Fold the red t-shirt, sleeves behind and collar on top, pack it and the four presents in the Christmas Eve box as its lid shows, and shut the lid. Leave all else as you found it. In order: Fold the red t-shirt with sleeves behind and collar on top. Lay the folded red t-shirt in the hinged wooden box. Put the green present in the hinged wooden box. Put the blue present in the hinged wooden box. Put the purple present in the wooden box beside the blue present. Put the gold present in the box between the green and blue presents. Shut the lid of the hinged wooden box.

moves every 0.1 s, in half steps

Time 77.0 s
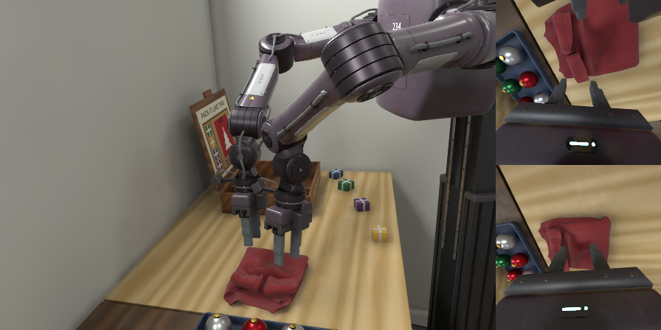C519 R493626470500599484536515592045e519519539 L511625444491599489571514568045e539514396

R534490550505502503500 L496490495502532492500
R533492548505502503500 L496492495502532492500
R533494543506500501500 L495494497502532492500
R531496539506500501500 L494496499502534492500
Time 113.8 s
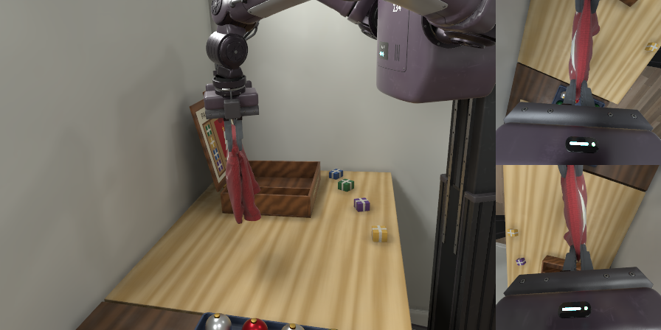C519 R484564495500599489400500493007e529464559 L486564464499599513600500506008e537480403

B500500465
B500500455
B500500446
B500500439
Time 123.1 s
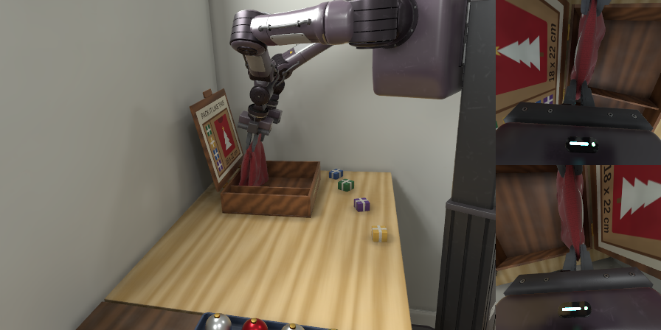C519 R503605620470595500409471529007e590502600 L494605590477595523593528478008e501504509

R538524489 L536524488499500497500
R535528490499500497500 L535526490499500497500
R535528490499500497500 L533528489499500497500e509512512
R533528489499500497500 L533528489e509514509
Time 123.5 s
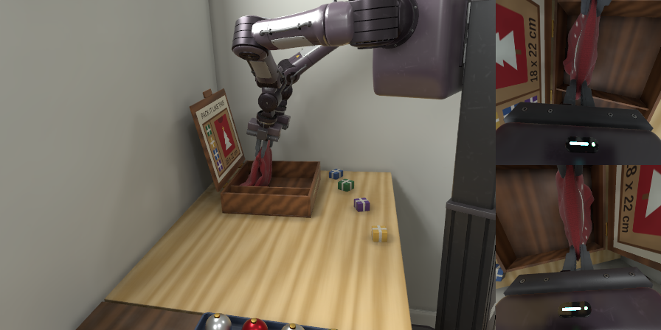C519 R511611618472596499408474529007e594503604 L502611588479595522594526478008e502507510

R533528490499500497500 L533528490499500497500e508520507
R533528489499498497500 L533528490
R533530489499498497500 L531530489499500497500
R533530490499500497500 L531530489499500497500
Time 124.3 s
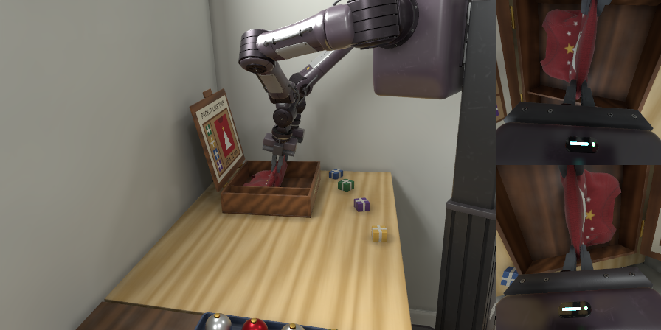C519 R525625614477597498407478529007e599508607 L516625585483596520595522477008e506516512

R531530489499498497500e512532504 L532530488
R532530492500500496500e511530501 L531528489499500497500
R533528490500500496500 L533530490499500497500
R533528489499500497500 L531530489500500496500
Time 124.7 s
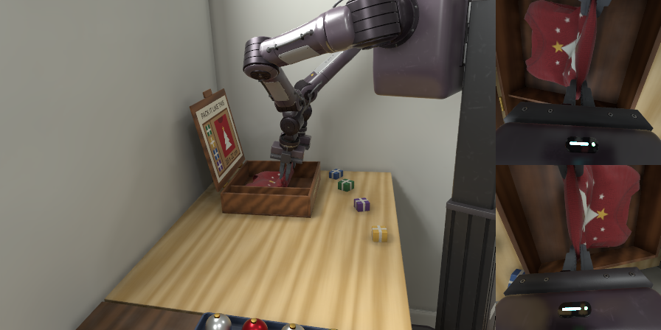C519 R531632612480598497406481529007e602513609 L522632583485597520595519477008e508521513

R533528489497500496500 L532528488500502496500
R533526489498498495500 L532526488498502495500
R528520490500498496500 L528520490e515514510
R524516490499500497500 L525516491499500497500e513510509
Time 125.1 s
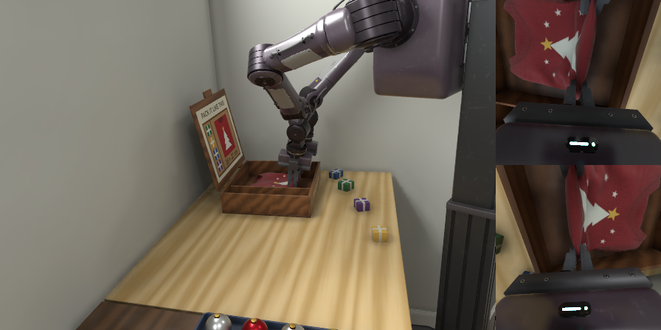C519 R538638610483598496405484528007e604516609 L529638581489598519596516475008e510524514

R520512493499500497500 L520512493499500497500
R516508495 L515508494499500497500
R508504498 L506504497
hold
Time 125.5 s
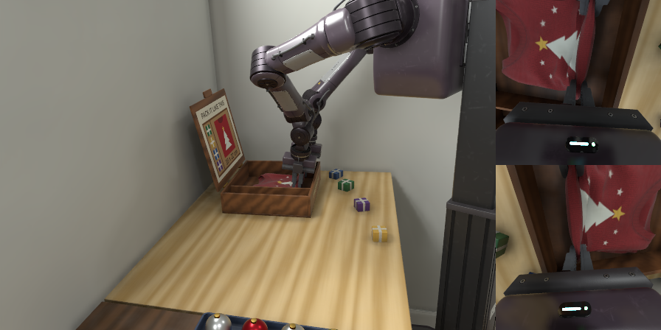C519 R541641610484599495405486528007e605517609 L532640580490598518596514475008e511526515

hold
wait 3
R499496497 L499498497
L497498496
hold
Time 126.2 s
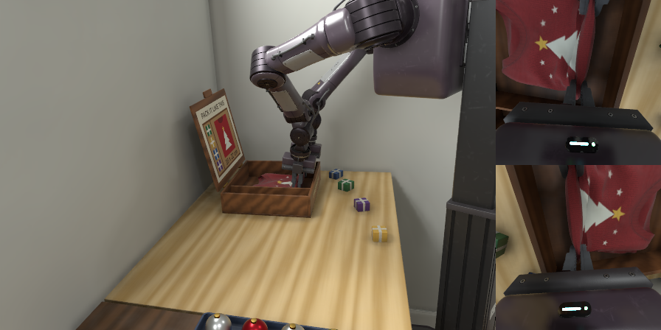C519 R541640609484599495405486528007e604517609 L532641580490598518596514475008e511526514

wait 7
R501498498500500500540 L501498498500500500540
R501498498500500500540 L501498498500500500540
R502498496500500500540 L501498498500500500540
R502498496500500500540 L502498496500500500540
R501498498500500500540 L502498496500500500540
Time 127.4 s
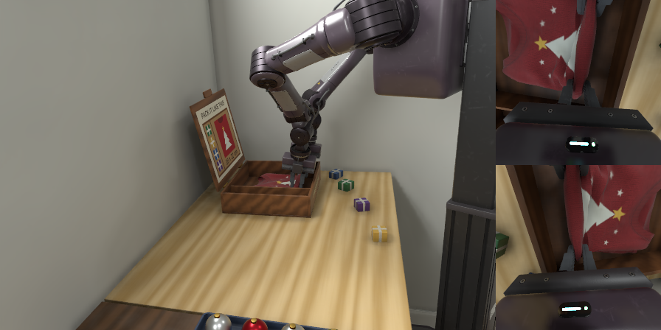C519 R541640609484599495405486528022e605517609 L532640580490598518596514475028e511526514

R501498498500500500540 L499498497500498500536
R501498498501500498527
hold
hold
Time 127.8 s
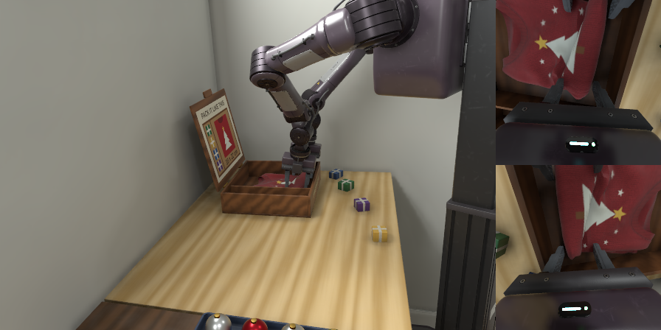C519 R541640609485599495405487528056e604517609 L532640580490598518596514476056e511526514

hold
hold
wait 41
R502488496 L502488496501502498500
R504476497 L504476497
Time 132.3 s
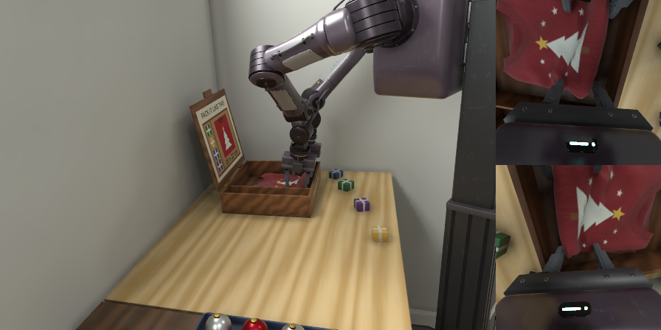C519 R541639609484599496405486529056e604516609 L532639579491598518596513475056e510525514

R505464498 L505462496501500498500
R505454496 L506452494501500498500
R501438498499500497500 L509444491502502496500e480466491
R494428499499502497500 L511438488501506494500
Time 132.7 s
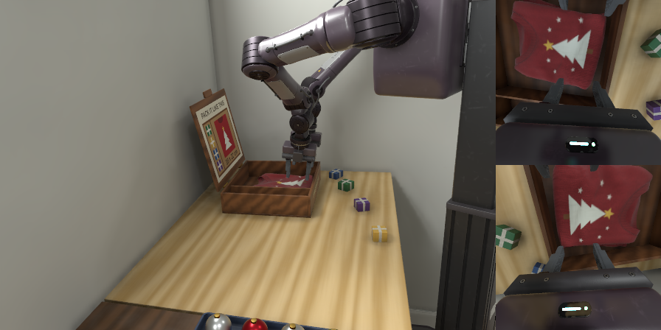C519 R541627610485599495405487529056e607508612 L534628578494598520596512474056e506519512

R487426502501504498500 L510442485502506492500
R482428504503506499500 L512454482502506492500
R477428501503506499500 L512470482503506495500
R475430500501506498500 L513482484502506496500
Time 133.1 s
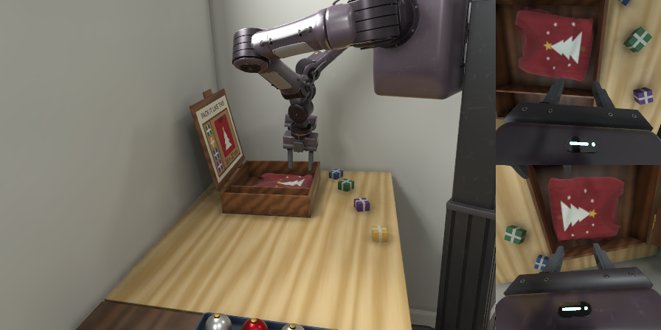C519 R537611610486599497406487533056e608499613 L536619575499598521595507469056e501514507

R471432498500504500500 L513490484501506498500
R468432496502504501500 L513490484500506500500
R467434494503506499500 L513492484500506500500
R464434492 L515492485503504499500
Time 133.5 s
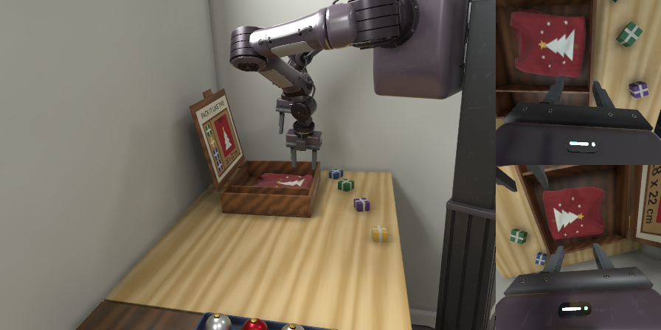C519 R529597610486599499408487536056e606491611 L539617572501598522593507465056e500513505

R465434490500504500500 L514494487503504499500
R464434487502506501500 L512494486501506498500
R467436485502506501500 L512496486501506498500e498492499
R468434483500506500500 L514498487501506498500
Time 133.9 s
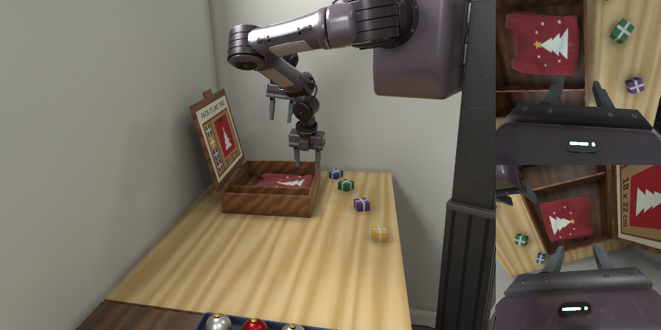C519 R521582607485599500409486540056e602485608 L541617569503597523592506461056e498512503

R471434482500506500500 L516498488501506498500
R471434478499504502500 L516498488502504496500
R473436474499504502500 L514500487502504496500
R473436470499504502500 L513500489502504496500
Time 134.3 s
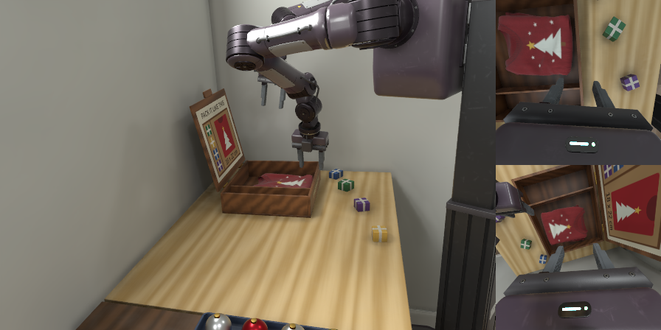C519 R514568602484599500411486543056e599479603 L544617567506597524591505458056e498512502

R473438465499504502500 L513500489500504496500
R474440461499504502500 L514500491500504496500
R474442459499504502500 L514502491503504495500
R476444460499504502500 L514502491503506495500
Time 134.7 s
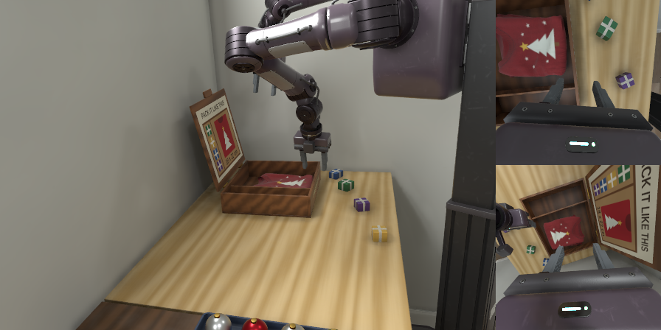C519 R508555594483599500413485546056e595473598 L547617565511596525589502455056e497513500

R482452463500504500500 L511502492
R484460466499504502500 L508502493501502498500
R490472476 L507502495501502498500
R495480484 L505500498
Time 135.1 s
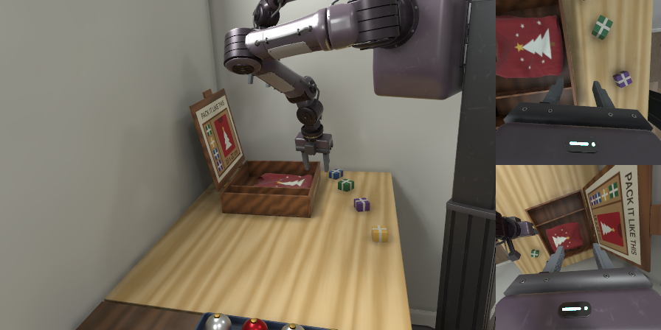C519 R504547588482598500414485548056e592470593 L548618564513596525588501453056e496513499

R500488491
R502496496
hold
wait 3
R505500498 L504500500
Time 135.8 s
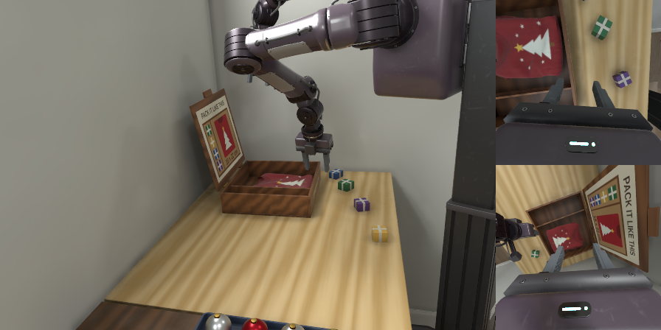C519 R504546587482598499414485548056e592469592 L549618564513596525588501453056e496513499

R507500499
hold
L502498501
hold
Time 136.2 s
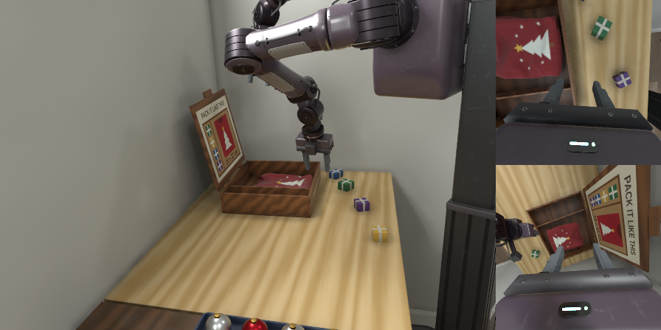C519 R505546587482598499414485548056e592469592 L549618564513596525588501453056e496514499

hold
B500500496
B500500483
B500500465
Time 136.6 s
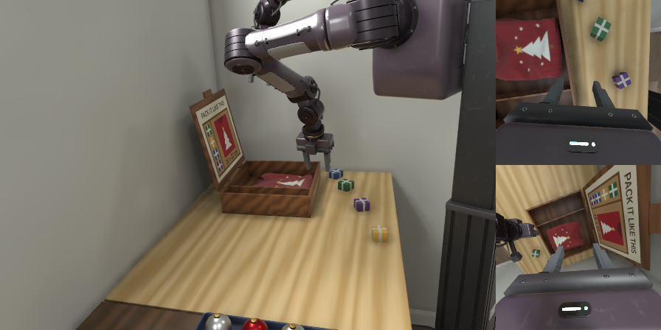C519 R506546589482598500415485550056e594469593 L550618566513596525587501452056e497514501

B500500450
B500500441
B500500438
B500500442
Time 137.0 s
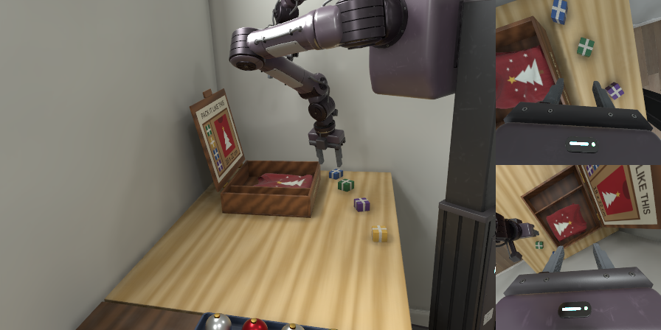C519 R525546607482598503424485564056e612469595 L564618576517596522578501437056e500514522

B500500453
B500500468
B500500485
hold
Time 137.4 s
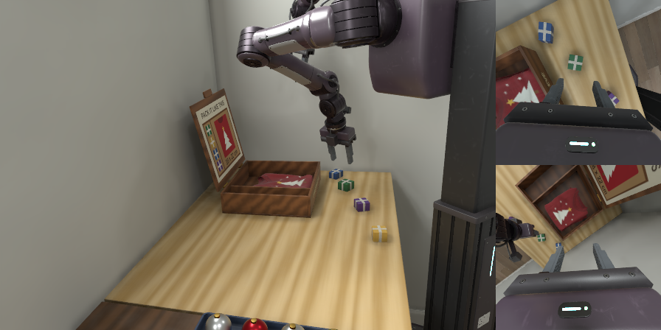C519 R537546616482598505432484571056e622469595 L573618581519596520571501429056e503514534

hold
hold
hold
hold
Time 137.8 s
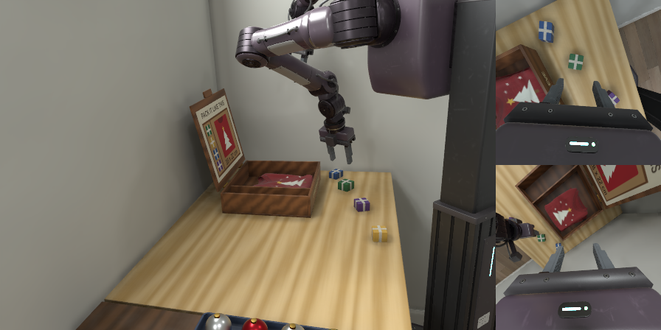C519 R536546615483598505431485571056e622469595 L572618581520596520571501429056e503514533

L505506503500500500504
L505514507
L508522511500502500500
L510530515
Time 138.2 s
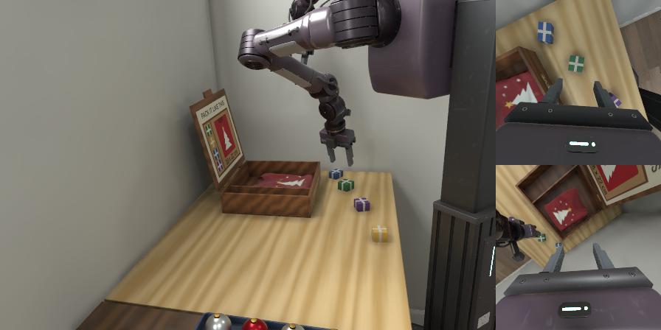C519 R537546615483598505431485571056e622469595 L573621582520596520571500429060e505516535

L513538518500502500500
L515546519499502502500
L516548520499502502500
L516550518500502500500e533530515
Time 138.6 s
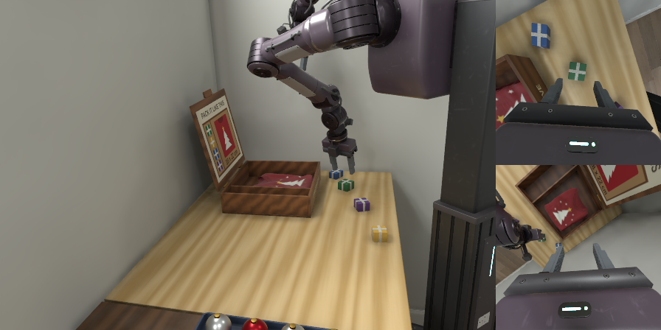C519 R537546615483598505431485571056e622469595 L576631587519596519569500428060e511522538

L513552514e534528514
L512550511500502500500
L510544510
L509538505
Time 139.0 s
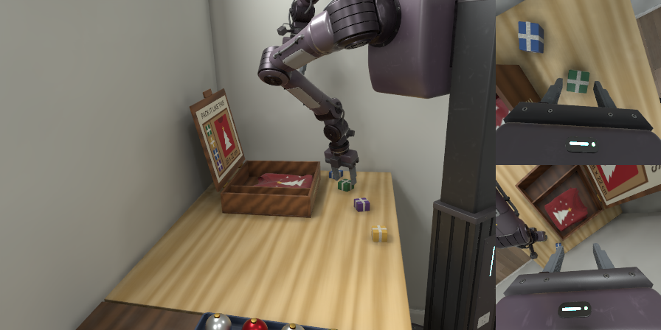C519 R537546615483598505431485571056e622469595 L579642590520596518568500427060e518529541

L505526503
L504518502
L503508499
hold
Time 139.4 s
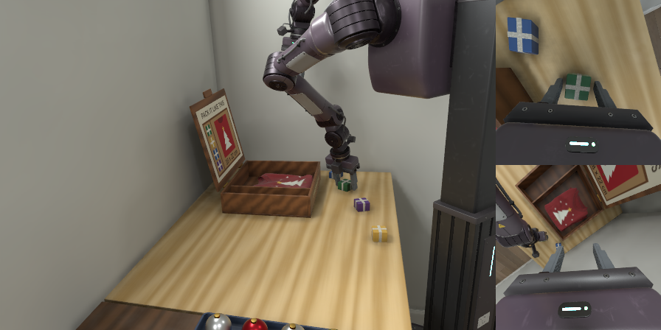C519 R537546615483598505431485571056e622469595 L580647591520596519568500427060e521532541

hold
hold
L500500500502500501497
hold
L502498496500500500500
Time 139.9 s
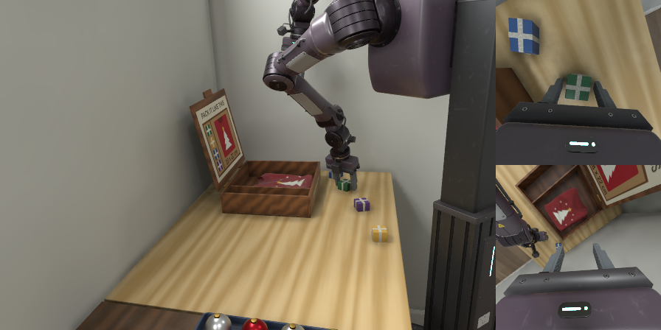C519 R537546615483598505432485571056e622469595 L579647591520596519568501427058e521532541

L502498496500500500497
hold
L501498498500500500497
hold
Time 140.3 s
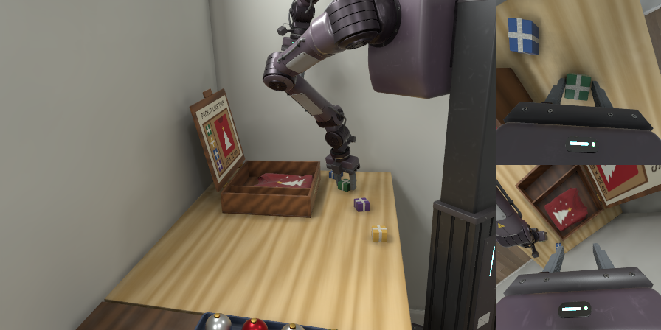C519 R537546615483598505431485571056e622469595 L580647591520596519568500427052e521532541

L500498500500500500497
hold
L501500498500500500497
hold
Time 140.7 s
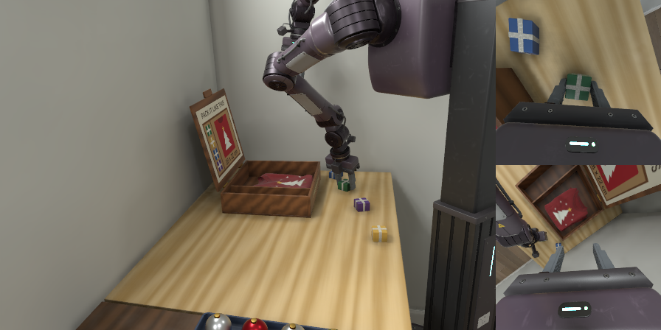C519 R537546615483598505431485571056e622469595 L579647591520596519569500427046e521532541

L501498498500500500497
hold
L501498498500500500497
hold
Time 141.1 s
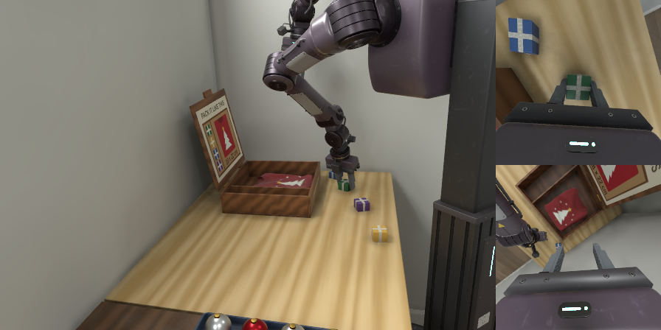C519 R537546615483598505431485571056e622469595 L580647591520596519568500427042e521532541

hold
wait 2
L501488498
L501474498
L499460497500498500500
